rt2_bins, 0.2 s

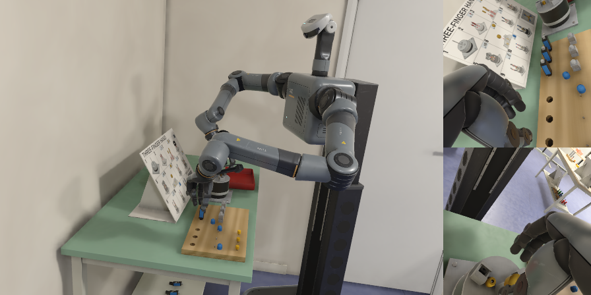R 371 -145 144, 0 1 -100, -74 68 0, 45, tips 17 13 124, 26 75 124, 6 75 125, -13 40 67. L 527 278 171, 0 0 -100, -26 97 0, 24, tips 17 -27 124, 25 -67 125, 6 -67 125, -13 -40 67. Base. Camera 691 1313 679, -20 -94 -29, -98 18 8

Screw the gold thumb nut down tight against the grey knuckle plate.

0 122 131 128 128 128 128 175 128 130 128 128 128 128 128 128 128 128 128 128 128 128 128 128 128 128 190 128 128 128 128 128 128 128 128 128 128 128 128 128 128 128
